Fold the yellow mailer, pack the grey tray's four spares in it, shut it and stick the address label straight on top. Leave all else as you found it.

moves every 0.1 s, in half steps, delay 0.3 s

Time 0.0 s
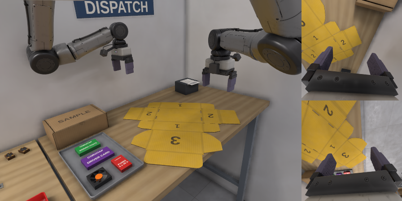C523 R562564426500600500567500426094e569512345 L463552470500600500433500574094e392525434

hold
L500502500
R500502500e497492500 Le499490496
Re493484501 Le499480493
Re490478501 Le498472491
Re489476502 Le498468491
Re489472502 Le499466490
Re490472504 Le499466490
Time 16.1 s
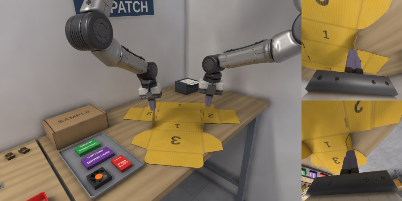C523 R559586438492600501598508481000e611509380 L495592448507600499402507520000e456502390

R565474503499500496500
R523490501
hold
hold
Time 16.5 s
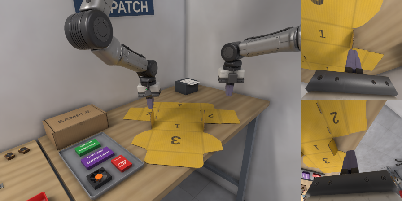C523 R581576439499600500598501481000e626502376 L494591448504600499402504519000e456502389

L501504499501500499530
L500506497500500497500
L499506499499500496500
L499508499
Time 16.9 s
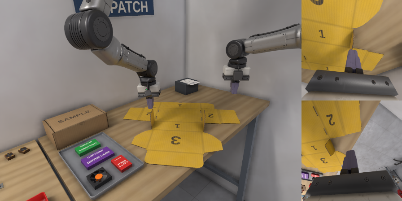C523 R584575439499600500598501481000e628501376 L494591448503600499402504519000e456502389

L501526499
L503548497
R501500501 L503558500
L503554500
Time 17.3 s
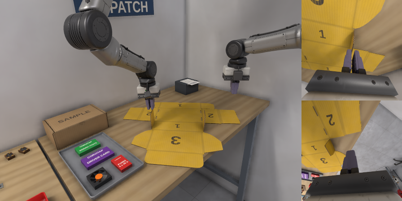C523 R584575439499600500598501480000e628501376 L493592448506600499402506519011e455502389

L503532500
hold
L500500500
hold
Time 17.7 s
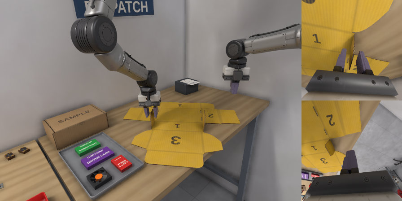C523 R584575439500600500598500480000e628501376 L494603448506600499402506519030e458506394

R503500500500498500500 L500500500500500500470
R511500506500494500500
R521498511500490500500
R528496515501488499500
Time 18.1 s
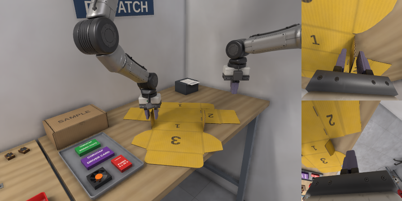C523 R584575439499600500598501480000e628501376 L494605448506600499402506519030e459506394

R528496515500488500500 L503500500
R526498514500488500500 L518500508501510507500
R526498514500488500500 L536500519504522513500
R528496515500488500500 L549500536506536516500
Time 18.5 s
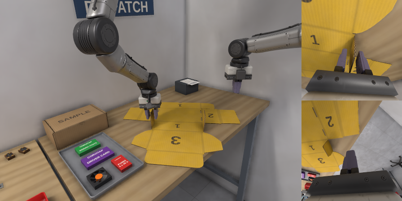C523 R588575441500600500599500487000e633501378 L494605448506600499402506519023e459506394

R528496515500488500500 L547500546506544516500
R526498514500488500500 L546500553506550516500
R526498514500488500500 L546502550508550515500
R528496515499488499500 L547502549511550515500
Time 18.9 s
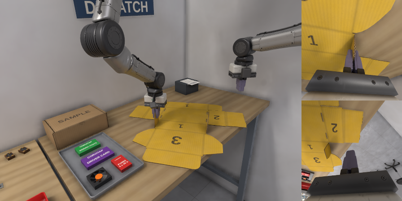C523 R593574444500600500600500496000e639500382 L501605451498600501406498534002e463510397

R528496515500488500500 L547502546512550513500
R526498514500488500500 L549502545512550510500
R526498514500488500500e530492521 L548502543512550508500
R525496515500488500500e531490523 L548502543510550505500
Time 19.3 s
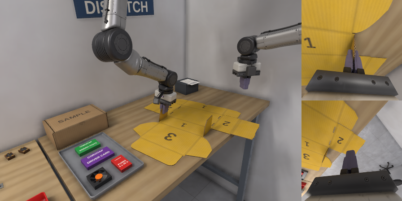C523 R599573447500600500600500505000e645499386 L510605462489599510425485565002e467516408

R528496515500488500500 L548500543504550502500
R526496514500488500500 L548500540500550500500
R526498514500488500500 L546500536500550500500
R526498514500488500500 L550500531500548500500
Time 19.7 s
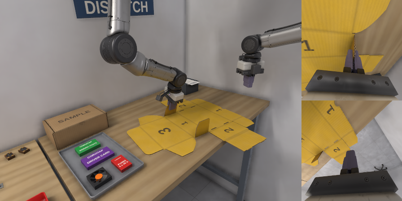C523 R604573450500600500599500513000e651497390 L521605472488597523456474586002e470519418

R528498515500488500500 L551500529500548500500
R528496515500488500500 L551500526500550500500
R526496514500488500500 L547500522500550500500
R526496514500488500500 L546500518500550500500
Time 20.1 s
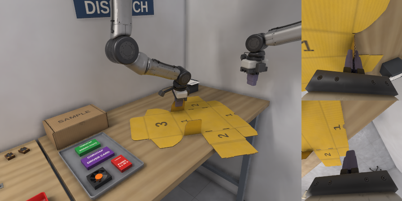C523 R610572453500600500597500522000e656495394 L531605480497597526490474596002e471522429

R526496514500490500500 L545500513500550500500
R528496515500488500500 L543500509500550500500
R526498514500488500500 L542500505499548499500
R526498514500488500500 L538500500499548499500
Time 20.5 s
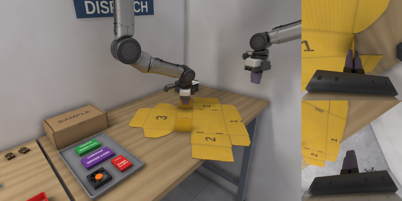C523 R616572457500600500595500531000e661492397 L541605484507597525526474593002e473523440

R526496514500488500500 L534500499500550500500
R526496514500488500500 L526500496500550500500
R525498515500488500500 L517500495500548500500
R525498515500488500500 L503500494500540500500
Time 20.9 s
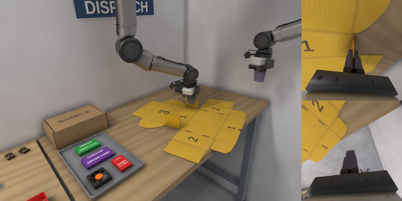C523 R621571460500600500592500539000e665489401 L550605486516597520558474578002e475523450

R525498513500490500500 L492500497500528500500
R515498508500494500500 L490500498500514500500
hold
hold
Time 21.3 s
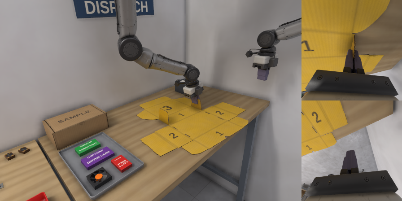C523 R627570463500600500588500547000e669486404 L554605485522597514581474553002e474522458

R500500500
L500500500500500500510
hold
hold
hold
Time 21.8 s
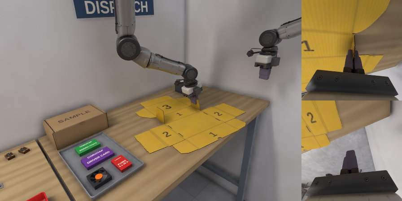C523 R629570464500600500587500550000e670485405 L553605484522597513584474548002e473522460

L499492499
L489456494500494500500
L477420483500484500500
L464422457500462500500
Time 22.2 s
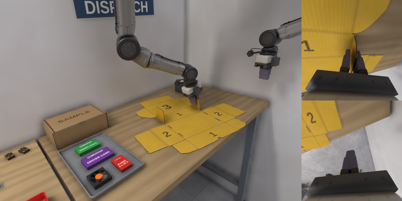C523 R629570464500600500587500549000e670485405 L553605484522597513584474548012e473522460

L461446433500442500500
L461474422500430500500
L464490425500422500500
L464496428500420500500
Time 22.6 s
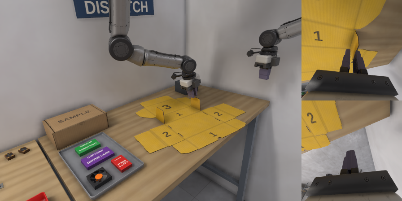C523 R629570464500600500587500549000e670485405 L548592481521597516577474559012e464521454

L465498426500420500500
L464498425501420501500
L464498425501420501500
L465496423500422500500
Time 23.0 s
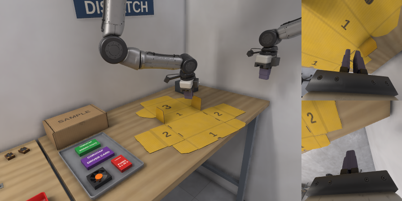C523 R629570464500600500587500549000e670485405 L540589465510597524535474590012e461520429

L465496426500422500500
R500500500 L464498425500420500500
R497502497 L465498423500420500500
R475516485 L468498423499422499500
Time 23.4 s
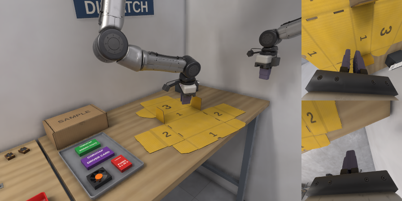C523 R629570464500600500587500549000e670485405 L533588449495597525480474595012e465515407

R450532472 L468496423499422496500
R435540464 L467496422499422493500
R438538465 L468498423499422490500e506448441
R441538465 L471498426498424486500
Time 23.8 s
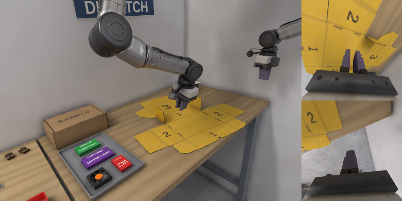C523 R627571463500600500587500549000e669486404 L526588433483597518431475568012e470505389

R439542466 L471498426498424483500
R445550469 L471498424499424482500
R453558472 L475502425501426480500
R470566482 L476528432501430480500
